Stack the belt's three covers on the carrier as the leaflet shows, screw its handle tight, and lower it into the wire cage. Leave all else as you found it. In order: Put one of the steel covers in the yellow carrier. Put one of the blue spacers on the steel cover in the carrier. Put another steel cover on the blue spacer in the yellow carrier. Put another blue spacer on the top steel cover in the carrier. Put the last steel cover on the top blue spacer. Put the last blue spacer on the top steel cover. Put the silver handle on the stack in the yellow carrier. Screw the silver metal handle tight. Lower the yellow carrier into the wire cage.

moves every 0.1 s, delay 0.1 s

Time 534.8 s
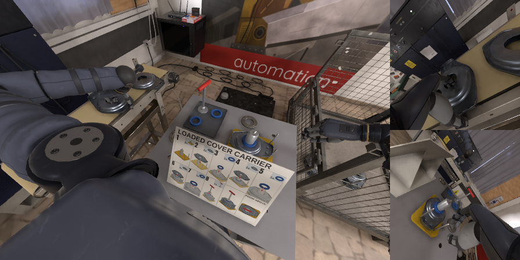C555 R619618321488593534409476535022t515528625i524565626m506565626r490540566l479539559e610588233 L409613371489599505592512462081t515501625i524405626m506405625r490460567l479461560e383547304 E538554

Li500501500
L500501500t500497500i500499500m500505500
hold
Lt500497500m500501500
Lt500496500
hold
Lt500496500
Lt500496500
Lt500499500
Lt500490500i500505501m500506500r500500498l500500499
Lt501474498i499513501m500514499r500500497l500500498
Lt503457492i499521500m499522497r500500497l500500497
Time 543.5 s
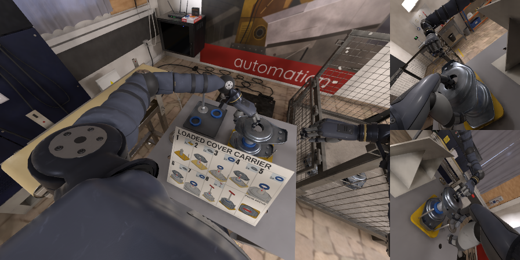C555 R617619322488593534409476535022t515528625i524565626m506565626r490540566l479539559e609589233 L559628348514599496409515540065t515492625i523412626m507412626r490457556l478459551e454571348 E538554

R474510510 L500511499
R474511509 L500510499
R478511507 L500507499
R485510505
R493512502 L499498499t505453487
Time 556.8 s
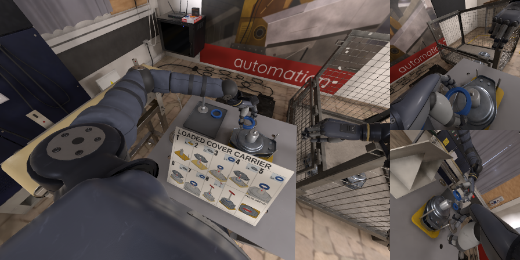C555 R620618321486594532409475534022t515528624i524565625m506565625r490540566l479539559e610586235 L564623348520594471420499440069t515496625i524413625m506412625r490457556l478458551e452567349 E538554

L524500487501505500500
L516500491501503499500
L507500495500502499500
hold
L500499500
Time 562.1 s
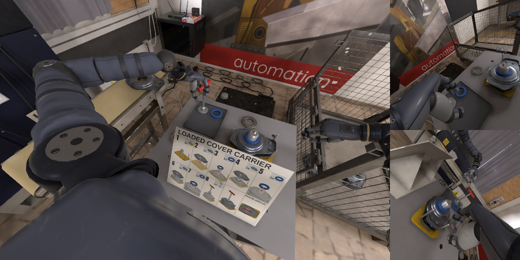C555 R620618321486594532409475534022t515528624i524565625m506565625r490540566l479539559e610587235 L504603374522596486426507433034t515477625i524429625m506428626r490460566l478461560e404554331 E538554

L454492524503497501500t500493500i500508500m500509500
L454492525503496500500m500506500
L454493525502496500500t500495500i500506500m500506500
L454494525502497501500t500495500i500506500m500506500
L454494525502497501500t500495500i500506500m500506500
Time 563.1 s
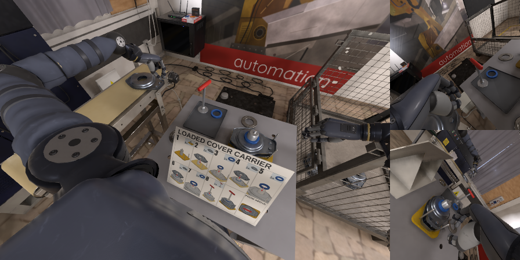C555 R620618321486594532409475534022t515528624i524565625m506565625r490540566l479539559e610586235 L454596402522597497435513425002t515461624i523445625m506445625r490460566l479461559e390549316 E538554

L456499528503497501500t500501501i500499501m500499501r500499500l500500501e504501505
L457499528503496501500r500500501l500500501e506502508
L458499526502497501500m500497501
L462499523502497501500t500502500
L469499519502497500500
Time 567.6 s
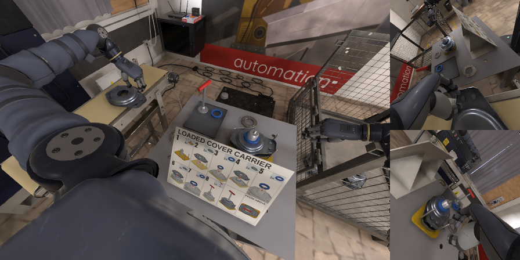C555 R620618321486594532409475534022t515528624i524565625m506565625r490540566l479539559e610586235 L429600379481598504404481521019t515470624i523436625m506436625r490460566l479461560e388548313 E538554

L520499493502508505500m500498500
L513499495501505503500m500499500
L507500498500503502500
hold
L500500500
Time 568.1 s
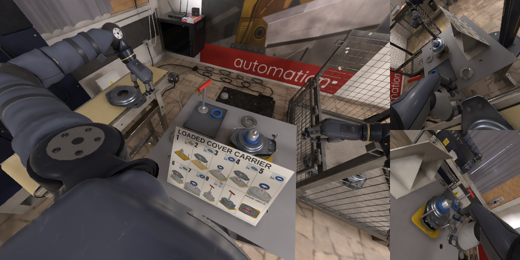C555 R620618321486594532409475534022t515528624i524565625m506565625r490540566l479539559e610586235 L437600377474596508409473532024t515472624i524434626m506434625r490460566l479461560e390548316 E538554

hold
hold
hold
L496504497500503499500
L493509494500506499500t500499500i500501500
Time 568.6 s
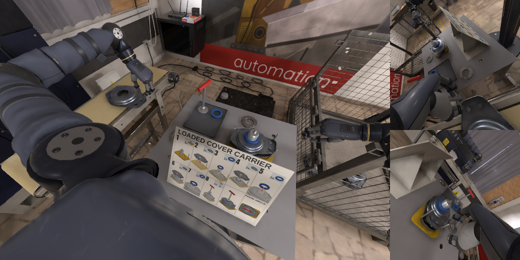C555 R620618321486594532409475534022t515528624i524565625m506565625r490540566l479539559e610586235 L437600377475596508409473532024t515472624i524434626m506434625r490460566l478461560e390548316 E538554

L490513491500508499500m500501500
L491515491501509499500
L493516494501506500500
L497516497500503500500
L499516499
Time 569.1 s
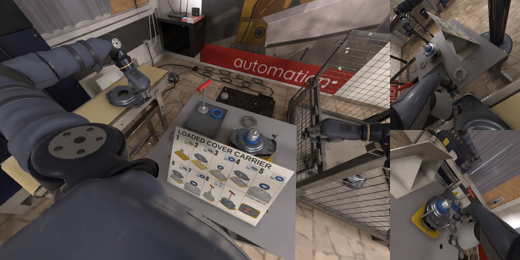C555 R620618321486594532409475534022t515528624i524565625m506565625r490540566l479539559e610586235 L433607373477597512413474543022t515472624i524435625m506434625r490460566l479461560e388547313 E538554

L500514500
L500508500
hold
hold
Lt500496500i500505500m500504500
Lt500495500m500505500
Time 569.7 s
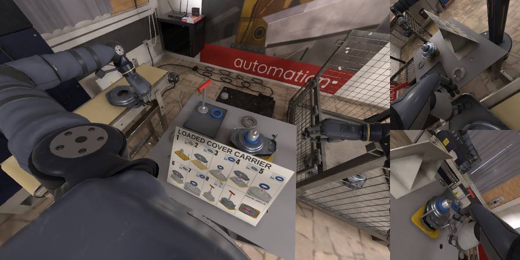C555 R620618321486594532409475534022t515528624i524565625m506565625r490540566l479539559e610586235 L433612373477597512414474543022t515472624i523435625m506435625r490460566l479461560e388547313 E538554

Lt500495500i500506500m500505500
Lt500495500i500506500m500505500
Lt500496500i500506500m500505500
Lt500495500i500506500m500505500
Lt500499500i500503500m500505500
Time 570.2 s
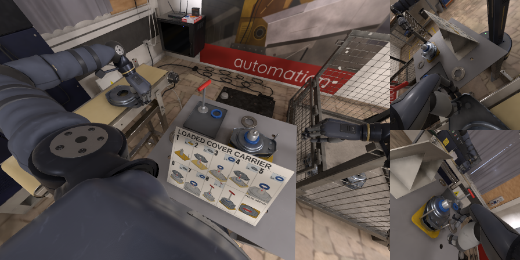C555 R620618321486594532409475534022t515528624i524565625m506565625r490540566l479539559e610586235 L433612373477597512414474543007t515465625i524443626m506442625r490460566l479461560e388547313 E538554

Lt501485494i498508496m499507496r500500499l500500499
Lt504469485i496515493m499514492r500500497l501500497
Lt506458475i495521489m498519488
Lt506460476r500500497l501499497
Lt506460476i496522489m497519488r500500497
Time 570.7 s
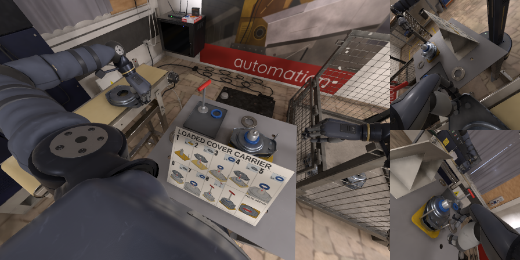C555 R620618321486594532409475534022t515528624i524565625m506565625r490540566l479539559e610586235 L433612373478597512414475544002t515462624i523446625m508445625r490460564l479461557e388547313 E538554

Lr500500497l500500498
Lr500500497l500500498
hold
R500500500 L501500501m498519489r500499497l500499498
L504499504500497501500
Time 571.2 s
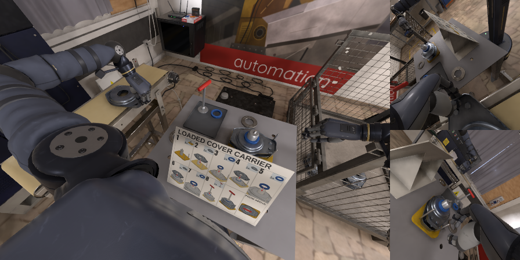C555 R620618321486594532409475534022t515528624i524565625m506565625r490540566l479539559e610586235 L433612373478597512414475544001t515462624i522446625m506445624r490460560l479460554e388547313 E538554

L508499509500494501500
L512499514500490501500r499499498l500499498
L514499517501486501500
L513499519501484501500
L511499520501483500500r500498499
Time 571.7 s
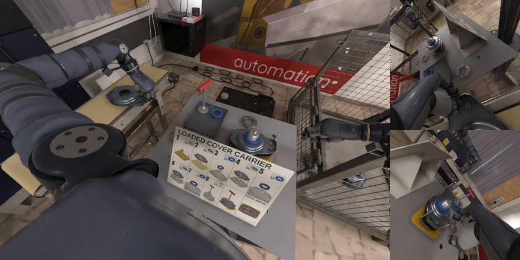C555 R620618321486594532409475534022t515528624i524565625m506565625r490540566l479539559e610586235 L437612378475597508409474531001t515462624i522446625m507445624r490458556l478458551e391549317 E538554

L507499521501482500500
L505499521501482500500
L502499521500482501500
L501499521500482501500
L498499521501482500500
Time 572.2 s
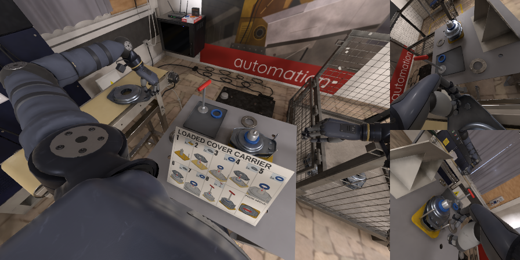C555 R620618321486594532409475534022t515528624i524565625m506565625r490540566l479539559e610586235 L440612389474597500403474500001t514462624i522447625m507445625r490457556l478458551e395551323 E538554

L497499521501482500500
L495499521501482501500
L494499520501483501500t508460476i496520490m498520488
L492499520500482501500
L491499519500482501500
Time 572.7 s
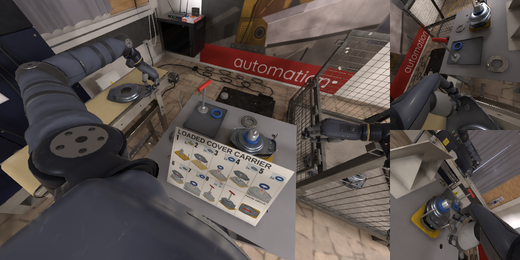C555 R620618321486594532409475534022t515528624i524565625m506565625r490540566l479539559e610586235 L439612400476597492409474468001t513462624i523447625m507444625r490457556l478458551e399553326 E538554

L489499518500482501500i495518491
L488499517501482501500
L487499517501482501500
L486499516500482501500e505499505
L485499515500482500500e504497505
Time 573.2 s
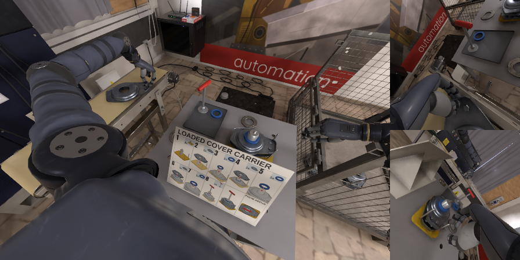C555 R620618321486594532409475534022t515528624i524565625m506565625r490540566l479539559e610586235 L433612410480597484424474440001t512462624i522447625m506443625r490457556l478458551e402554329 E538554

L484499514500482500500t511460476
L483499513500482501500
L482499512500482501500
L481499510500482501500
L481499509500482501500
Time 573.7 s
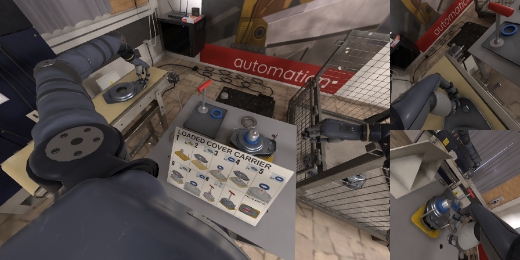C555 R620619321486594532409475534022t515528624i524565625m506565625r490540566l479539559e610587235 L425613417487597479448475419001t512462623i522448625m506443625r490457556l478458551e404554331 E538554

L480499507500482501500t512460476m499523487
L480499506500482501500
L479498505499482501500
L479498504499482501500
L479498503500481500500t514459476
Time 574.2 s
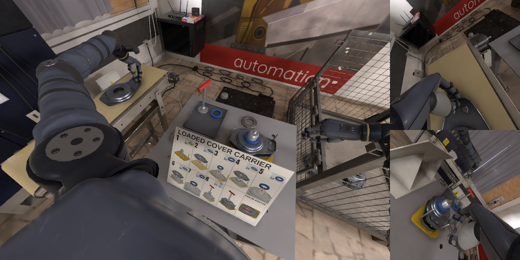C555 R620619321486594532409475534022t515528624i524565625m506565625r490540566l479539559e610587235 L414613421494597475477474406001t511462623i522448625m506443625r490457556l478458551e405554332 E538554

L479498501500481500500
L477498499500482501500
L477498497499483501500
L477498495499485500500
L478498494499489500500
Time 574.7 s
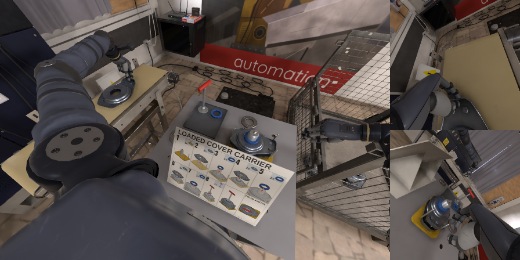C555 R620618321486594532409475534022t515528624i524565625m506565625r490540566l479539559e610587235 L403612422502597475509475404001t511462624i522449624m506443625r490457556l478458551e404554331 E538554

L480498493500494501500
L484498494t511468484i498513494m499518490
L491498496t504488496i500505498m500506497
Lt499501500i501500500m499499500
Lt499502500i500499500m498497501
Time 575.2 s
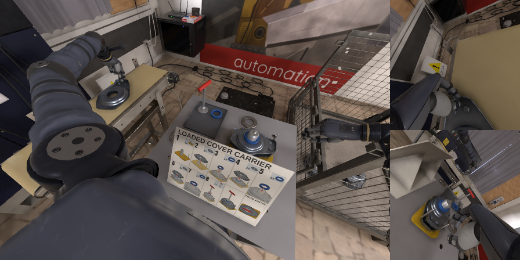C555 R620618321486594532409475534022t515528624i524565625m506565625r490540566l479539559e610587235 L394612420504597476518475405002t513462624i521448625m508444625r490457556l478458551e402554329 E538554

L501499499t499503499i499498499m499497500
Lt500503500i500497500m499496500
Lt502506500i501492500m500493500r500502504l500501504
Lt503504501i501492500m500495500l500501503
Li501495500m501500500r500502507l501502506
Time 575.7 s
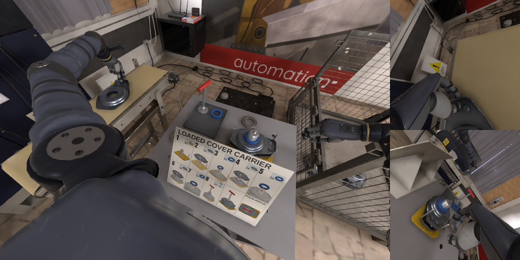C555 R620618321486594532409475534022t515528624i524565625m506565625r490540566l479539559e610587235 L394612420504597475519475405011t511467624i522444625m506438625r490457556l478458551e402554329 E538554

Lr500501504l500501503
L500498500t501500500r500500504l500500503
L500491499i501500500r500500502l500500502
L501483498t501504500i501496500m500496500r500500502
L503479492501499500500t500505500i500494500m500494500r500500502
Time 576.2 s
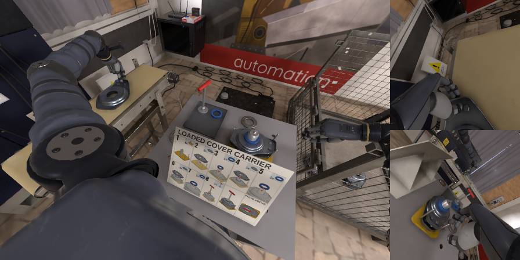C555 R620619321486594532409475534022t515528624i524565625m506565625r490540566l479539559e610587235 L394611420504597475519475405018t515470624i523437625m507437625r490459564l478460558e402553329 E538554

L506479484502497501500i500496500m500496500l501500501
L511481474504496501500t500510500i500490500m500491500
L515484465506496501500t500506500i500493500e466491459
L517486458507495501500t500507500i500493500m500493500e469492456
L519488455507494501500t500512500i500488500m500488500e474493456
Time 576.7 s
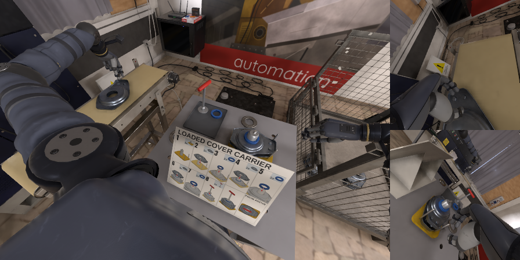C555 R620619321486594532409475534022t515528624i524565625m506565625r490540566l479539559e610587235 L397601412504598480523480405036t515479625i524427625m507427625r490459566l479461559e390549315 E538554

L520491454507494502500t500520500i500481500m500481500e479494458
L520494453506494502500m500485500
L519497457506494501500
L516500463505495501500
L512501472504496501500
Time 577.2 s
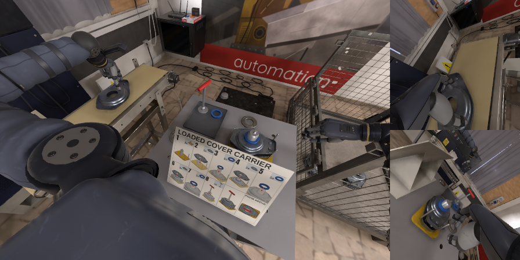C555 R620618321486594532409475534022t515528624i524565625m506565625r490540566l479539559e610587236 L408596386501600496535496406079t514500625i524406625m507406626r490459566l479461559e378546293 E538554

L509501480502497501500
L505501488
L502500496500500500500
L500500500500500500500
L500500500
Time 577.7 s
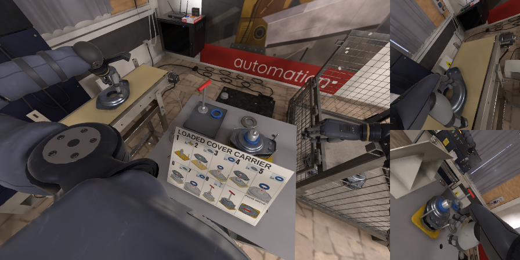C555 R620618321486594532409475534022t515528624i524565625m506565625r490540566l479539559e610587235 L412596377500600501539501408080t514501624i524406625m507406625r490459566l479461559e377544286 E538554

hold
L496501499500502500500
L491502499500505500500
L484503498500509500500
L479505497500513500500e497502481
L475506496500515499500e497503479
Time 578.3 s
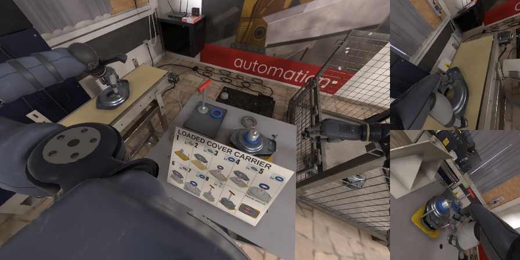C555 R620618321486594532409475534022t515528624i524565625m506565625r490540566l479539559e610587235 L408597376499600500532500405080t514501624i524406625m507406625r490459566l479461559e376544282 E538554

L474506496500516499500e498501481
L473506496500516500500e499501485
L473506496500515500500e499505488
L478507497500513500500
L484511498500510500500
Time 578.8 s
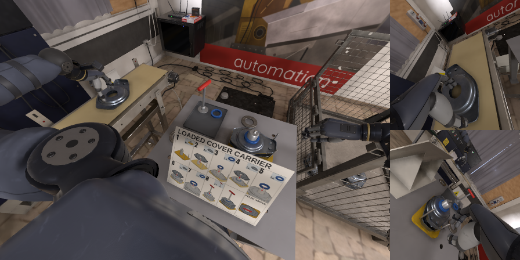C555 R620618321486594532409475534022t515528624i524565625m506565625r490540566l479539559e610586235 L394600374500600500504500400080t514501624i524406625m507406625r490459566l479461559e375545273 E538554

L490516499500506500500
L495519499
L499520498
L500518496
L502511492
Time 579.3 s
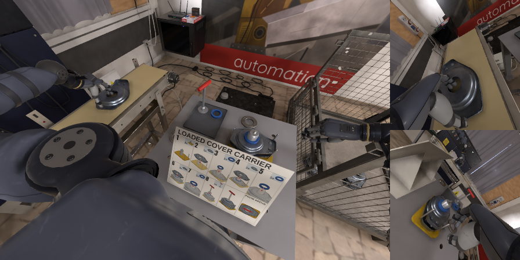C555 R620618321486594532409475534022t515528624i524565625m506565625r490540566l479539559e610587235 L389609374500600500494500400080t514501624i524406625m507406625r490459566l479461559e375547272 E538554

L504504489500498500500
L507501488500496500500
L510500490500495500500
L512500491500494500500
L514499491500494500500i501506501
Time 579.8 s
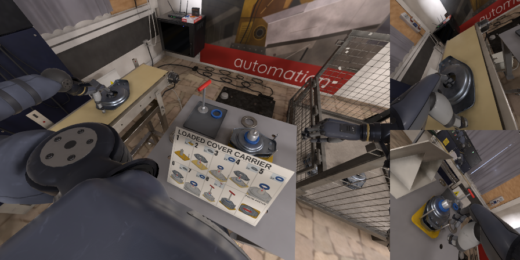C555 R620618321486594532409475534022t515528624i524565625m506565625r490540566l479539559e610587235 L392612369500600500499500400084t514501624i523401624m507404625r490459566l479461559e375546268 E538554

L515499491499494500500i502507502m499503500
L515499491499494500500i502508502
L515500492500494500500i502509502
L515500492500494500500i502510502m500503500
L516500492499494500500
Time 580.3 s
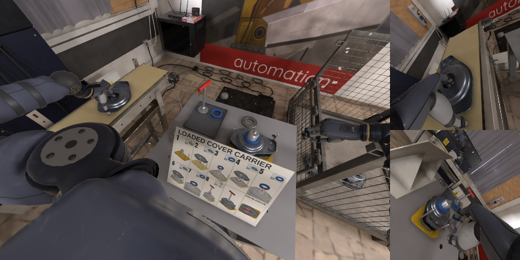C555 R620618321486594532409475534022t515528624i524565625m506565625r490540566l479539559e610587235 L398612366500600500511500401083t514501624i523402625m506405625r490459566l479461559e375546267 E538554

L517500493499495500500i503510501
L517500493500495500500i503510501
L516500494500494500500
L515500495499494500500m500499500e499505505
L514500496499495500500m500498500e499505505
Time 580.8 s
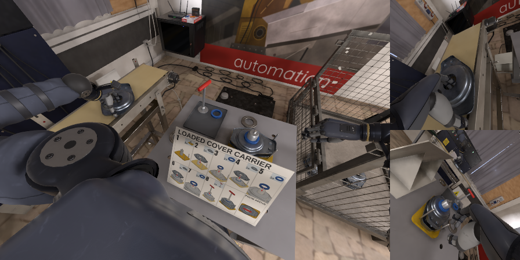C555 R620618321486594532409475534022t515528624i524565625m506565625r490540566l479539559e610587235 L405612362500600500524500403078t514501624i525408626m506407625r490459566l479461559e375547268 E538554

R500500500 L510500497500497500500i500504500e500503504
Li500503500
hold
Li501503500
hold
L505499498i501502500
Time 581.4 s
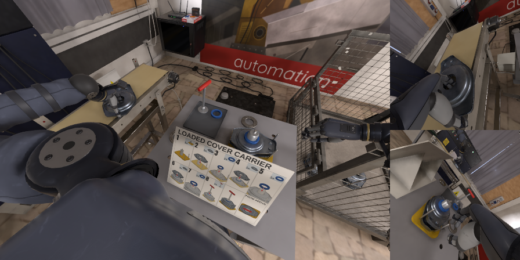C555 R620618321486594532409475534022t515528624i524565625m506565625r490540566l479539559e610586235 L409612361500600500530500404079t514501624i524408626m506406625r490459566l479461559e375548269 E538554

L509499496
L508500495502502500500
L504501496503504500500
L501501497504504501500i501504501
L500501497504504501500
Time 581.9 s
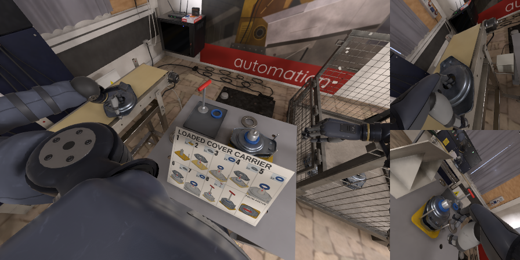C555 R620618321486594532409475534022t515528624i524565625m506565625r490540566l479539559e610586235 L410612360500600502528502404081t514501624i524405625m506406625r490459566l479461559e375548268 E538554

L499501497504504501500
L498501497504504501500
L498501497504504501500i500506501
L498501497504503500500
L499501497503502500500
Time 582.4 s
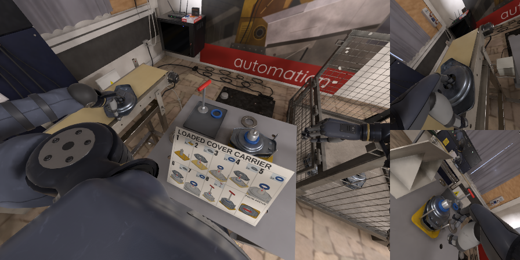C555 R620618321486594532409475534022t515528624i524565625m506565625r490540566l479539559e610586235 L409613359498600510521510403081t514501624i525404625m506406625r490459566l479461559e375549263 E538554

Li499507501
hold
L500500499t500499500i499505501m500501500
Lt500495500i500501500m500505500
hold
Lt500501500i500501500m501500500
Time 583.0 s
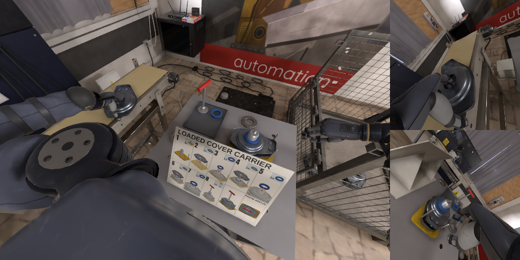C555 R620618321486594532409475534022t515528624i524565625m506565625r490540566l479539559e610586235 L409614359498599512520512403079t516499624i524404625m506408625r490459566l479461559e375550261 E538554

Lt499493501i500506501m500504500
Lt500477500i499514501m500511499r500500497l500500498
Lt501460495i499521501m499520497
Lt500454491i499524500m499522496r500500497l501500497
Lt498458491r500500497
L498495501t498456488i499525498m499523495l501499498
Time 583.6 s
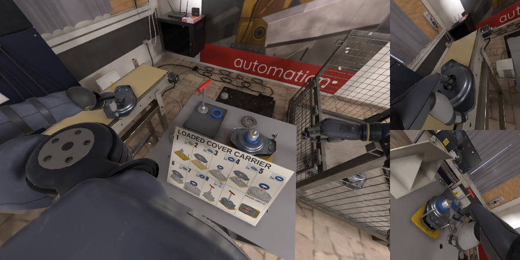C555 R620618321486594532409475534022t515528624i524565625m506565625r490540566l479539559e610586236 L409613359498599512520512403066t519492625i523409626m506413625r490459563l479460557e374550261 E538554

L498488501t497456488r500500497l500500498
L498479501l500500498
L501472500r500499497l500500498e501492496
L501467499e501492493
L500469499t504455489r500499498l500499498e502493495
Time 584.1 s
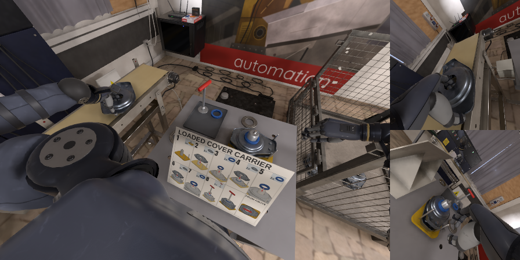C555 R620618321486594532409475534022t515528624i524565625m506565625r490540566l479539559e610587235 L409606359499599511520511403065t513492625i523411626m507413625r490459559l479460553e375547260 E538554

L500475499
L500481500t505455489r499499498
L500487500
hold
hold
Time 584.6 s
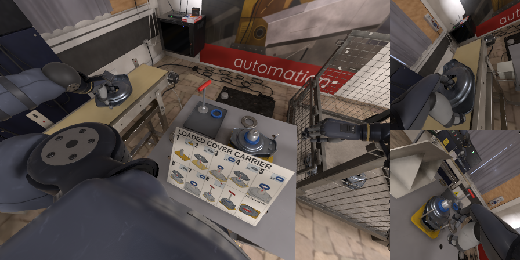C555 R620618321486594532409475534022t515528624i524565625m506565625r490540566l479539559e610586235 L409596359498599511520511403065t513492625i523411626m507413625r490458556l478459551e375543258 E538554

hold
L509497502502503501500t506455489r500499499l500499499
L519497505503507501500
L530497509503511501500
L538497511502513500500
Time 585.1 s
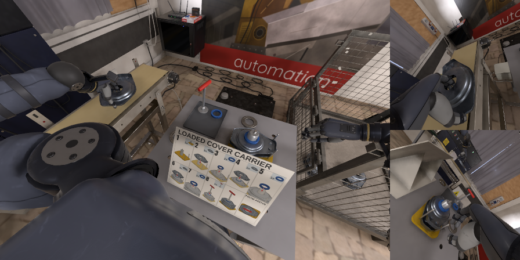C555 R620618321486594532409475534022t515528624i524565625m506565625r490540566l479539559e610586235 L414596360499599512513512402065t515492625i523411626m507414625r490457556l478458551e375543261 E538554

L545497512502516500500e500505531
L548498511503518501500e501506533
L550497509503519500500e503506534
L550497506503519500500
L550497505503519500500
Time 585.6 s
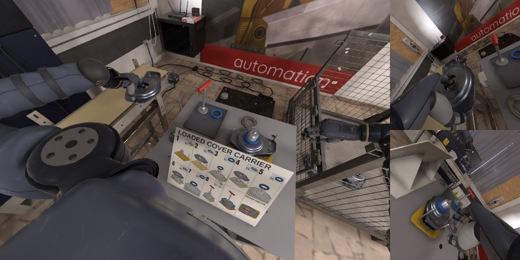C555 R620619321486594532409475534022t515528624i524565625m506565625r490540566l479539559e610587235 L439597366502599512482512402065t516492625i523411626m507414625r490457555l478458550e375545278 E538554

L550497505502519500500
L549497505502519500500
L549497504502518499500
L549497503502518499500
L549497502502519499500
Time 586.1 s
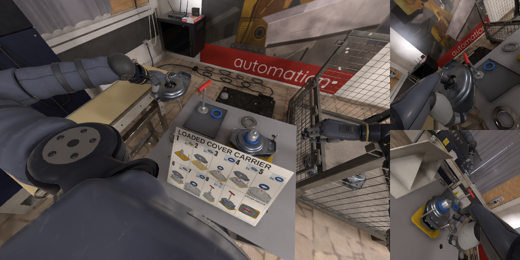C555 R620619321486594532409475534022t515528624i524565625m506565625r490540566l479539559e610587235 L463597369505599512452513413065t516492625i522411626m507414625r490457555l478458550e381547298 E538554

L548499500502519499500
L547500499502519499500
L547500497502519499500
L546501496502519499500
L546502494502519498500
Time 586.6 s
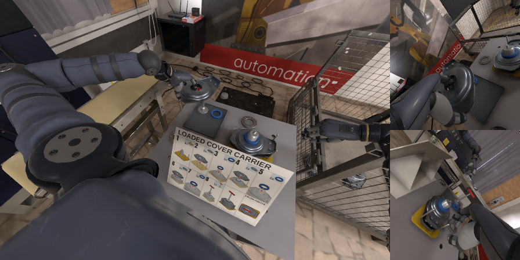C555 R620619321486594532409475534022t515528624i524565625m506565625r490540566l479539559e610587235 L492599369509599509422513438065t516492625i523411626m507414625r490457555l478458550e392550319 E538554

L545502492502519498500
L545503490501519498500t502455488i501523498
L544504488501519498500
L544504487501518498500
L544504487501518498500e534506522
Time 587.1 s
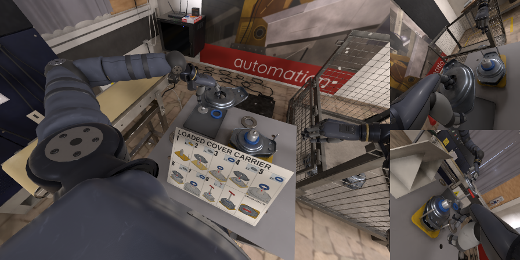C555 R620619321486594532409475534022t515528624i524565625m506565625r490540566l479539559e610587235 L516602364512599505406513470065t515492625i524411626m507414625r490457555l478458550e408555334 E538554

L544505487501519498500e538506521
L543506487501519498500e537508518
L542510486501518498500e537510515
L540514485500517498500e540511513
L537520484500517498500t505455489e539514510
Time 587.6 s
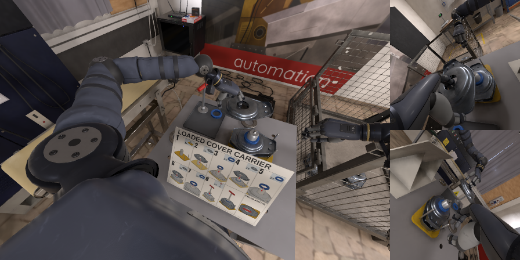C555 R620618321486594532409475534022t515528624i524565625m506565625r490540566l479539559e610586235 L537606358513599502401513500065t514492624i524411626m507414625r490457555l478458550e429559345 E538554

L534524483500516498500e536518506
L529526483500514498500e531519503
L524523485500511498500e527517501
L517518489500508498500e518515499
L512510492500506497500e513510499
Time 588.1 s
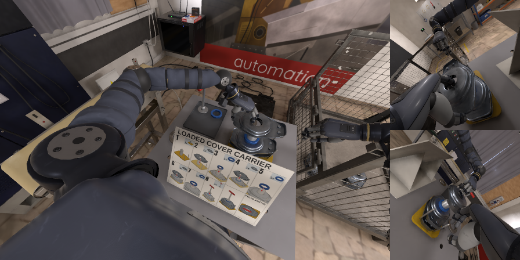C555 R620618321486594532409475534022t515528624i524565625m506565625r490540566l479539559e610586235 L555620349512599497405512528065t515493624i524411626m507414625r490457555l478458550e449567348 E538554

L506503496e505505499
L501499498e501501500
L499497499e498500500
L499497499499500498500e498501500
Le498500500
